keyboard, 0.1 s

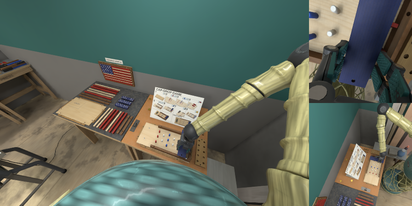R 203 745 279, 0 100 0, 94 0 -34, 55. Base. Camera 1684, 0 72 69, 100 0 0

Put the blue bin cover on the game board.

> d8 f1 s3 x10
